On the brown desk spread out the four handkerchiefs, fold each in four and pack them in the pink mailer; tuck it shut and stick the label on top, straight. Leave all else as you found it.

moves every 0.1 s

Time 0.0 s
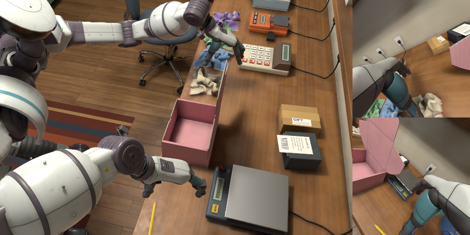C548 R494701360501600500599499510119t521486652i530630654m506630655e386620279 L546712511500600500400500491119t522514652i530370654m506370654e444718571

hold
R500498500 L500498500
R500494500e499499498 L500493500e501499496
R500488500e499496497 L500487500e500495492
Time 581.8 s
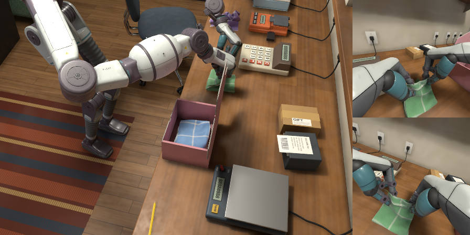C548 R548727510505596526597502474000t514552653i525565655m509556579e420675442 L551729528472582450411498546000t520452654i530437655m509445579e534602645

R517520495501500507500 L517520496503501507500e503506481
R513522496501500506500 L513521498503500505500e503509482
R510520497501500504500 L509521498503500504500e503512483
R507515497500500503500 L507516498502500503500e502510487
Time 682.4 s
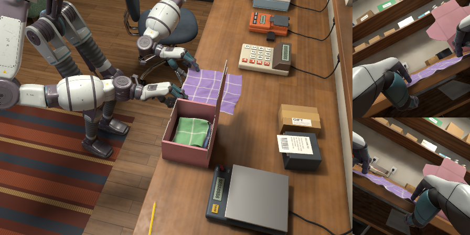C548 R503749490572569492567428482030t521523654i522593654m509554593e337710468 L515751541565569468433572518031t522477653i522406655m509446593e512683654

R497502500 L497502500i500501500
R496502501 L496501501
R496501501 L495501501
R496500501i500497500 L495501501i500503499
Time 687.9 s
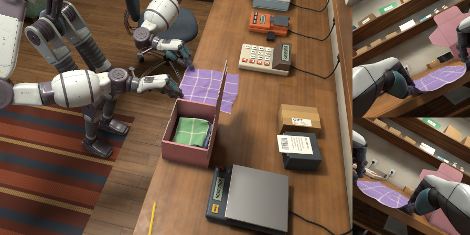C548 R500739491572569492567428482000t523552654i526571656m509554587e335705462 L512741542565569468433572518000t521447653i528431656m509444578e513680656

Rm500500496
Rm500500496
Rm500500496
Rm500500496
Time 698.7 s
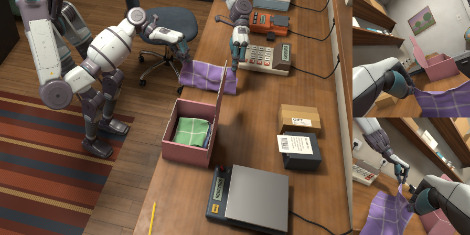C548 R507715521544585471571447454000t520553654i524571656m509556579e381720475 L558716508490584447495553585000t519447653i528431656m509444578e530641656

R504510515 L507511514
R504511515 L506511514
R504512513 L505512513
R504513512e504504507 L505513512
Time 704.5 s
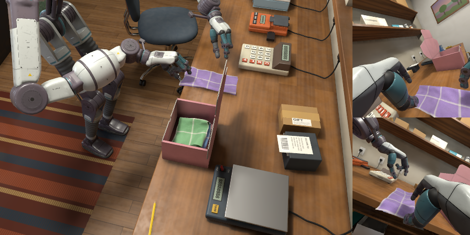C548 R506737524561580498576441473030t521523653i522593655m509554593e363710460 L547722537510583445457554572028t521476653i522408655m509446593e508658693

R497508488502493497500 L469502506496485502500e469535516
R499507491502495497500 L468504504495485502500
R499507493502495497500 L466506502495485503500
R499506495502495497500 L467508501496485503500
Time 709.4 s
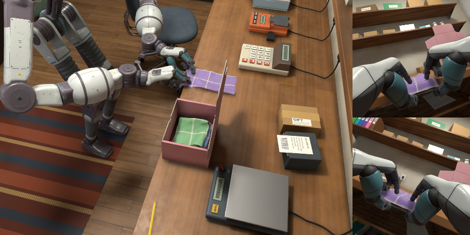C548 R507748519574567507567428482020t521531653i522587655m509554593e352710462 L511749536552563442433572518021t521471653i522413654m509446593e458713686

R500498500t500504500i501494500 L499497500t500497500i500504500
R500497501t500505500i501494500 L499497500t500497500
R500497501t500505500i501493500 L499497500t500497500i501504500
R499496501t500505500i500493500 L499496500t500496500i501504500
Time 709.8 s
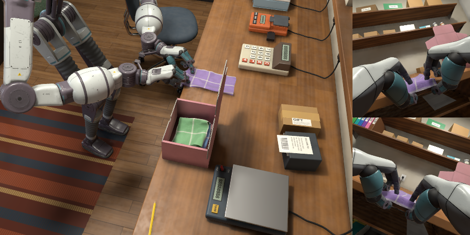C548 R507747519574567507567428482011t522536654i524581655m509554593e352710461 L511748536552563442433572518016t522468653i523417654m509446593e458712686

R499494500t500505500i500493500 L499495500
R498493500t500505500i501493500 L499493500t500496500i500503500
R499492500t500505500i501493500 L498492501t500497500i500503500
R499491500t500505500i501493500 L498491501t500497500i500503500
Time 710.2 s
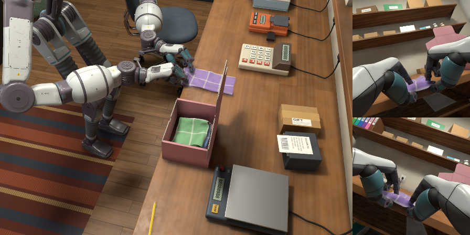C548 R506744519574567507567428482001t522542654i524572656m509554593e351709460 L510745537552563442433572518010t522464653i523421655m509446593e458712687

R500491500t500505500i501493500 L499491500t499496500i500504500
R501492500t500505500i501493499 L501492499
R502492499t499505499i501492498 L502492499t500496500i501504500
R502492499t500506499 L503492499t500496500i500504500e506497500
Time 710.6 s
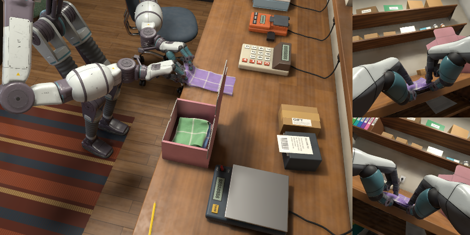C548 R507740519574567507567428482000t522546654i525567656m509554593e352708459 L511741536552563442433572518003t521459653i524425655m509446593e458712687

R502494499t500503499i500498499 L502494500t500496500i500504500
Rt500509497i501491497m500500499 L501497500t500496500i500504500
Rt501515495i502485495m500499496 Lt500496500i500504500
Rt502518494i504480493 Lt500496500i501504500
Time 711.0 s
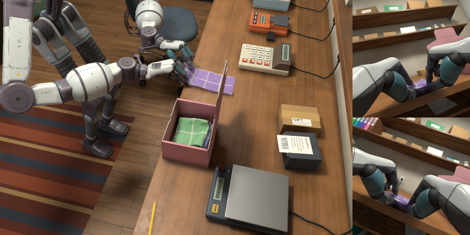C548 R507739519574567507567428482000t521547654i525567656m509554590e352707459 L511740536552563442433572517000t522454653i524430655m509446593e459711687

Rm500500496 Lt500496500i501504500
Ri503481493m500500496 Lt500496500i501504500
Rm500500496 Lt500496500i500505500
Rm500500496 Lt500494500i500505499
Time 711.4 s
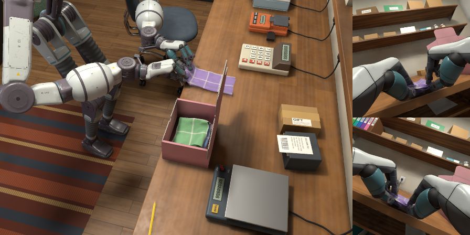C548 R507739519574567507567428482000t521547654i526566656m509554585e352707459 L511740536552563442433572517000t521453654i525432656m509446593e459711687

Rm500500496 Lt500493499i501506498
Rm500500496 Lt500492498i501507498
Rm500500497 Lt501487495i502514496m500500497
R500499500m500501498 Lt502481493i503520493m500501496
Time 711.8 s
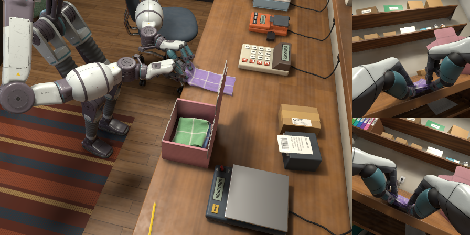C548 R507739519574567507567428482000t521547654i526566656m509554580e352707459 L511740536552563442433572518000t521452654i525433656m509446591e459711687

R501497500500500501500m500501498 L501498500t502480493i503521493m500500496
R503495499m500502498e507495493 L502495499500500501500t502479493m500500496
R505491499500500502500m500501499e510494490 L504491499501500502500i504520493m500500496
R508487498501500503500 L505488499501500503500m500500496
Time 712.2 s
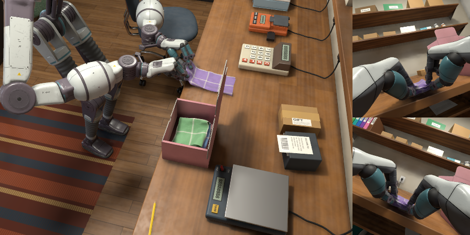C548 R509736519572569507569430482000t521547654i526566656m509556578e355706456 L512738536551564443431570518000t522453654i526434656m509446586e460710687

R510484497501500504500 L506485498501500503500t502478492m500500496
R511482497501499504500 L508483498501500504500i501520492m500500496
R512483497501500506500 L510483498501500505500m500500496
R513483496502500507500 L512484497502500507500m500499497e518491498
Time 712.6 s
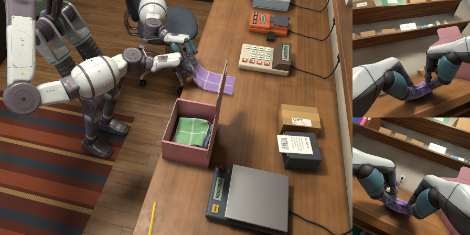C548 R513729518567573509573435481000t521547654i526566656m509556578e362702451 L516731535547568444427565519000t520452654i525433656m509446580e464709687

R514483495502500507500 L513483496502500508500e522490496
R514484495502500508500 L515483496502500508500m500499499
R515485496502500508500 L515485496502500508500m500499499
R516485496502500508500e529482485 L516485496502500508500
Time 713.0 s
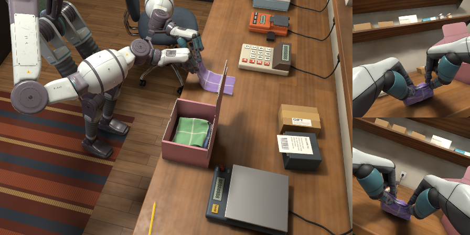C548 R519723516559580511580444479000t521547654i526566656m509556578e372696445 L521725533538575446420556521000t520452654i525433656m509444579e473705685

R517487495502500509500 L517487496502500509500
R519488494502500510500 L518489495503500510500
R519490494503500511500 L519490494503500511500e526486491
R520490494503500512500 L520490494503500511500e527485490
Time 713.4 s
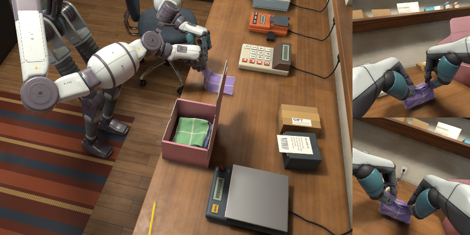C548 R526719514547587515587457477000t521547654i526566656m509556578e385689440 L529721531527582449413543523000t520452654i525433656m509444579e483700681

R521491493503500512500 L521491495503500511500e525485490
R521495493502500511500 L520494495503500511500e522487490
R520498493502500510500 L521497494502500511500e520488490
R520501494503500510500 L520501494502500510500
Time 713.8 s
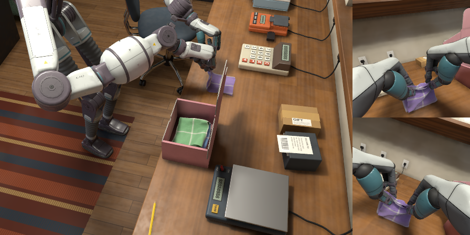C548 R534718511533593518593472476000t521547654i526566656m509556578e397682438 L537719529513587453407528524000t520452654i525433656m509444579e492695677

R520504493503500511500 L520504494503500510500
R520506494502500511500 L520506495503500510500
R520507494502500510500 L520507495502500510500
R519509494502500510500e524490504 L519509495502500510500
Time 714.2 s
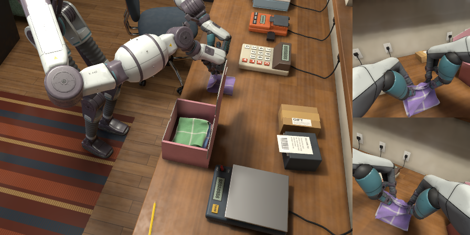C548 R542721509518596522596488475000t521547654i526566656m509556578e408678439 L544722526500590456404513525000t520452654i525433656m509444579e498692672

R518510495503500509500e523491504 L518510495502500510500
R516511495502500509500 L516511495503500510500
R514515495502500509500 L515514496503500509500e511494489
R514514495502501509500 L515514496502500508500
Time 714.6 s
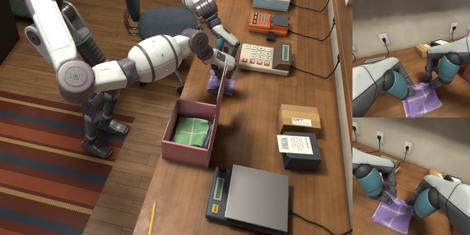C548 R548726507505597526597502475000t521547654i526566656m509556578e418675441 L551728524488591460403498526000t520452654i525433656m509444579e503689666

R513517496502501508500 L513517497502500508500
R512517497501500507500 L511517497501500507500
R511517497501500505500 L510517498501500505500
R509517497501500504500 L510517499501500504500
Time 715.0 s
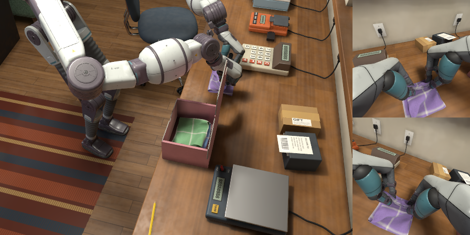C548 R553733506495596528596512475000t521547654i526566656m509556578e425675445 L555735523479590462404489526000t520452654i525433656m509444579e504689662

R507516498501500503500 L508516499501500504500
R506513498500500503500 L506513498
R504510499 L504509499501500501500
R502506500500500501500 L502505500
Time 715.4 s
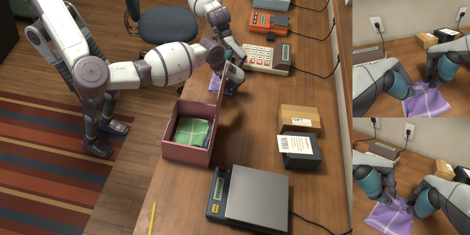C548 R555738505492596528596516475000t521547653i526566656m509556578e428676448 L557740522476590463405485526000t520452654i525433656m509444579e505690659

L501502500500499501500
hold
L500500500500500500500
hold
hold
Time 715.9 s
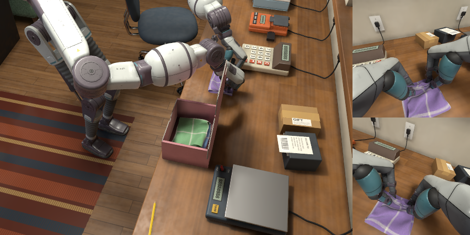C548 R555739505492595529595516475000t521547653i526566656m509556578e428676448 L557740522476590463405484525000t520452654i525433656m509444579e505690659

R500500501500500499500 L501499502
R501500502 L502499503500500499500t503480493i503520493
R503500503500500498500t501511496i500490496m500499504 L503500503499500498500t503488496i502512496m500501504
R505500503499500498500t501505498i499497498m500498509 L504501503499500498500t502494498i501505498m500502509
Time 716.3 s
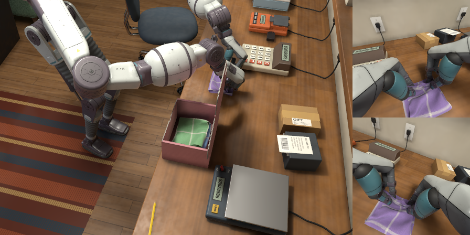C548 R555739506493596529596514475000t520547653i526566656m509555579e428677449 L558740523477590462404486526000t520453654i525434655m509444580e504690660

R507501501499500497500t501497500i498506500m500499508e503499501 L507501502500500497500t502501499i500496500m500501508e501497502
R508501499499500496500t502500500i500502499m500500508 L508501500499500496500t502495499i500499500m500500508
R508500498499500495500t501496500i499505499m500500507 L509500498499500495500t502497499i499495500m500500507
R507500499499500494500t500498500i500503500m500500505 L508500498499500495500t501493498i499497499
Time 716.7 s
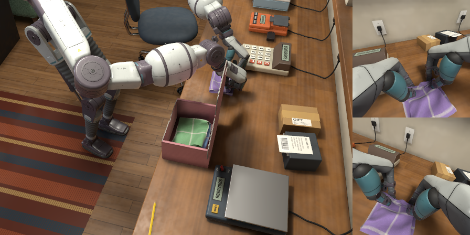C548 R559739506498596527596509475000t522546653i524570654m509554591e429677449 L561741523481590462404491526000t520455654i525435655m509446591e504690660

R508497499499500494500t500495500i499505500 L508497498498500494500t502497498i499491499
R507496499498500494500t500493500i499507500 L506497499498500494500t502502499i499488498
R505495499498500495500t500490500i499509500 L504495499499500495500t501509499i498484497
R503494499499500496500t500490500i499510500 L503494499499500496500t500512500i499490500
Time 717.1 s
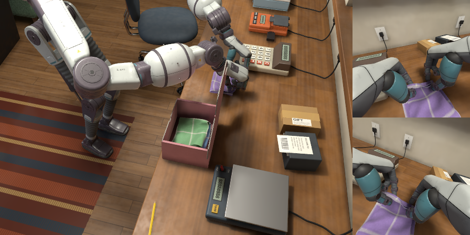C548 R562737505506597525597501475008t521538653i523579655m509554593e428678449 L564739522489591460403499526001t522455652i524422653m509446593e504691661

R502493499500501497500 L502492499499500497500t499513501i499494502
R501492499500501497500 L501492500499500497500t499510501i499497502
R500491500499500497500 L501491500499500497500
R500491500 L500492500
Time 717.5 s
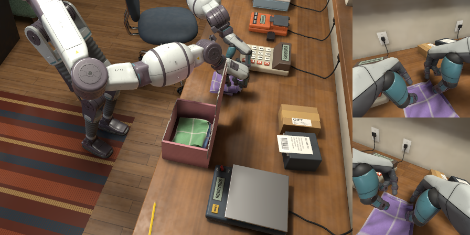C548 R562734505510597524597496474018t521531653i523585654m509554593e426678449 L565736522493591458404504526017t521468653i522415655m509446593e503691662

R500494500500500499500 L500494500500500499500
R501497500500500499500 L500496500500500499500
R500499500
hold
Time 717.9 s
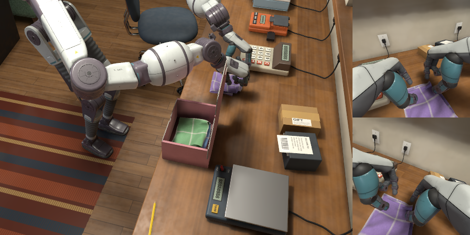C548 R563732505512596524596495474018t521531653i523585655m509554593e426678448 L565734522494591458404506526018t521469653i522414655m509446593e503690662

hold
hold
R499500500499499500500t500503500i500499500 L498500499t500499500i500501500
R498500498499498501500t500501500i499501500 L495500499500500501500
R496500496498496503500t500505499i500496499m500500499 L490499500500499502500e501498502
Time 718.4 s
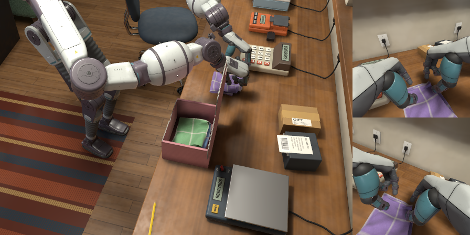C548 R562732504511597523597495476016t521533653i523585654m509554593e426678448 L564734522493591458404505526017t521468653i522415655m509446593e503691662

R495500495497495504500t500501500i500500501m500501500 L487498500501499503500e501498502
R494500494496493505500t500501500i500497500m499500500 L483498499501500503500
R492502494496492506500t500504499i500496499m500500499e505485493 L480499498501500504500
R492502494496492506500t500499501i500498500m500500501 L480500499501500505500
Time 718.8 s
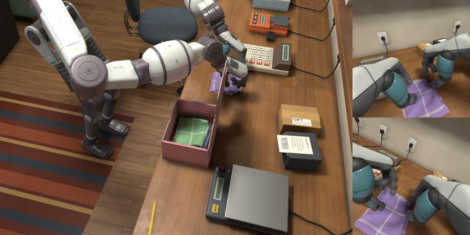C548 R559733502502598518599501485012t521535653i523582654m508554592e427673445 L557733522490591459403500525017t521468653i523415655m509446593e503691663

R493501495495492505500t500500501i500499500m501500500 L481500498501500505500
R493503496495492505500t501504499i501494499m500500498 L481501498501500504500
R493504497495492505500t500501500i500499500m499500500 L480501496501500504500
R492506498495491505500t500505499i500497500m499500500 L479504496502500505500
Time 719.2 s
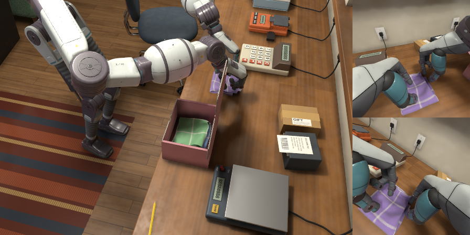C548 R555734500493599511600507496008t522538653i524578654m508554591e429669444 L549733521484590460403494525017t521468653i523415655m509446593e502692662

R493506498495491504500t500498501i500502501m500500501 L479507495502501505500
R494508498496492504500 L482509496501501505500e499502497
R495509500496493504500 L487510497501500504500e499501497
R497509501t500499500m500500501 L493512498
